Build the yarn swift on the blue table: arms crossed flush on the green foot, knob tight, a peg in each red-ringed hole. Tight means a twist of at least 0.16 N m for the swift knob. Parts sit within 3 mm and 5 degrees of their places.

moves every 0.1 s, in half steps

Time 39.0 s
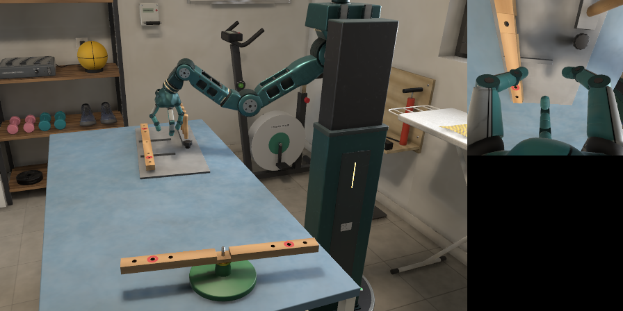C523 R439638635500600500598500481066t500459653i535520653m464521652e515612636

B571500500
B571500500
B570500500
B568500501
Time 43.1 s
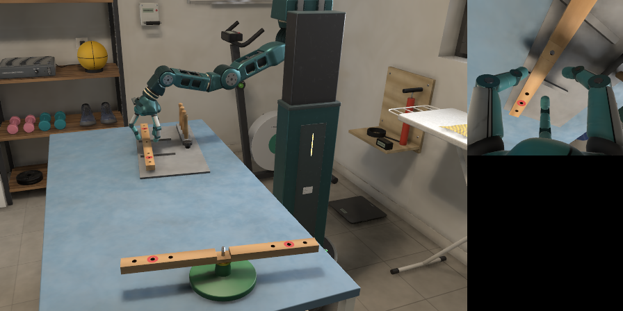C523 R420648637500600500597500524066t500459653i536521653m464521652e493597675

R501524501
R501534501
R501538501
R501538499
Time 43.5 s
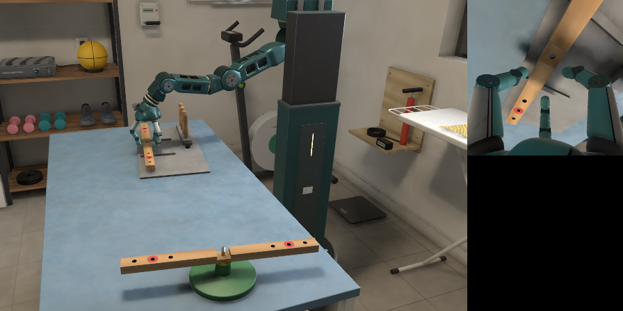C523 R420654637500600500597500525066t500459653i536521653m464521652e494599676

R501530499
R501518499
R500508500
hold
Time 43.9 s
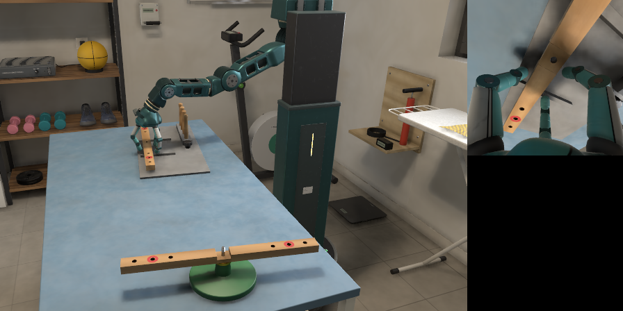C523 R420659637500600500597500525066t500459653i536521653m464521652e494599676

hold
Rt500503500i497498500m502499500
Rt500509500i492496500m507496500
Rt500512500i489494500m510494500
Rt500512500i489494500m510494500
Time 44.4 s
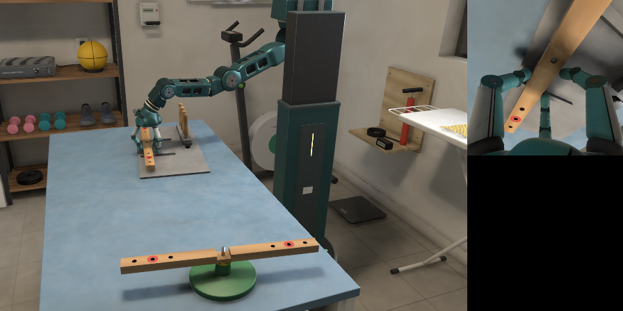C523 R420659637500600500597500524052t500466653i529517653m470518652e494599676

Rt500499500i489494500m510494500
Ri495497500m510494500
Rt500512496i489494495m511494496
Rt500527490i481488488m517489490
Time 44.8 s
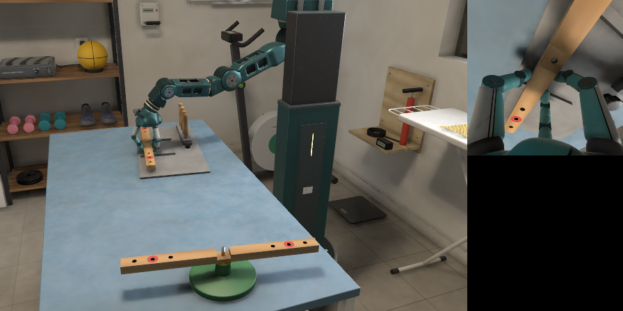C523 R420659637500600500597500525037t500466653i521512652m480512652e494599676

Rt500533486i471483479m527485480
Rt500531486i474485482m526485482
Ri476486485m522487486
Ri478487485
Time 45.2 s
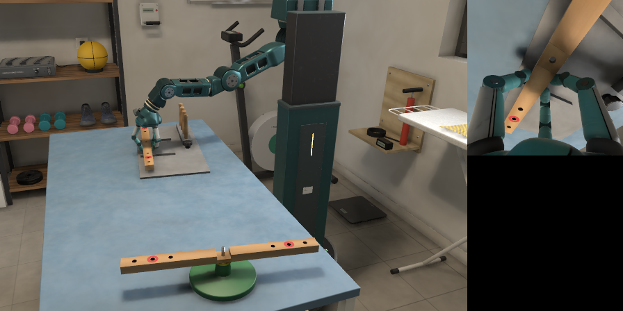C523 R420659637500600500597500524028t500466653i514508649m486508648e494599676

Ri480488486m517490488
hold
R500498500
R500494500
R500488500
R500482500i481487486m517489488
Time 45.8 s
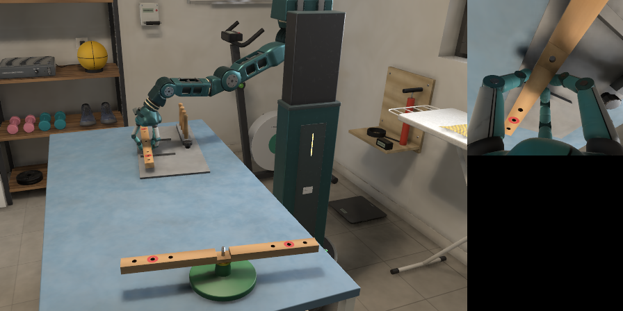C523 R420658637500600500597500524028t500465653i513508649m486508648e494599676

R500476500i479488485m518489487
R500464503
R500442514500504500500
R499424531500510500500
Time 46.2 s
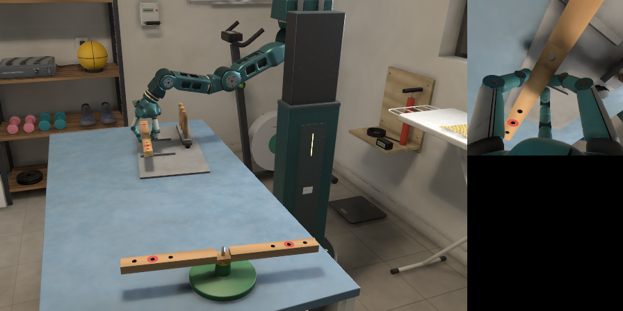C523 R420648639500600499597500522026t500465653i512507648m487507647e494599676

R500422558500518500500i481489486m517490488
R500430582503524500500
R500446599501530499500
R500462605501534499500
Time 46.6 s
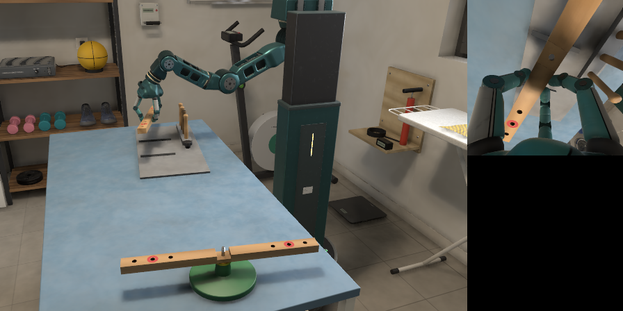C523 R420635656500600499600500504026t500465653i512507648m487507647e492603682

R498478609501538499500i482489487m516490489
R498486612501538499500
R500488610501538499500
R501484609501538499500
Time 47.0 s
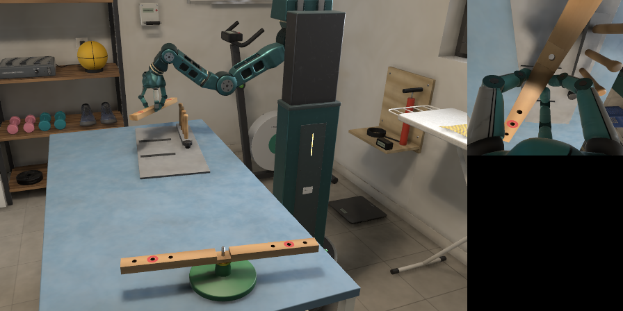C523 R420632680500600499597500476026t500465653i512507648m487507647e491608692

R500472608503538500500t500535485i482489487m515490490
R498462603503536500500i483489487m515490490
R497452593501534499500i483489487m515489490
R498448582501530499500i483488487m515489490
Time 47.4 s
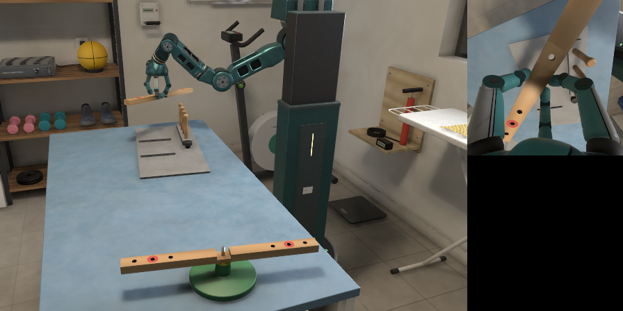C523 R419623701500600499587499452026t500465654i512507648m487507647e487606702

R500458558501520499500i483488487m515489490
R500472535503512500500i483488487m515489490
R501486516i483488487m515489490
R500494503500502500500i483488487m515489490
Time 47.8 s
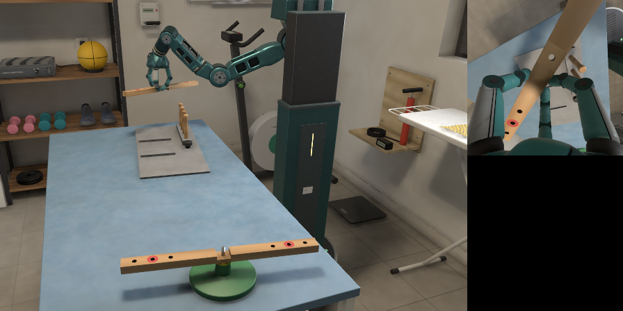C523 R419618708500600500583500445026t500465654i512507648m488507647e485602705

Ri483488487m515489489
Ri483488487m515489489
R501498501503500500500i483488487m515489489
Ri483488487m514488490 B496500500
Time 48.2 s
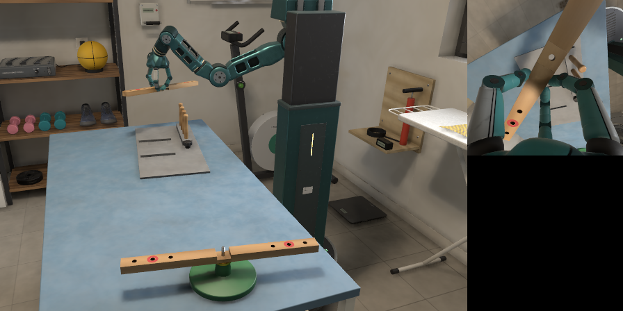C523 R419618708500600500583500444026t500465654i512507648m488507647e485602705

Ri483488487m514488489 B489500500
Ri483488487m514488489 B481500500
Ri483487487m514488489 B474500500
Ri484487487m514488489 B467500501
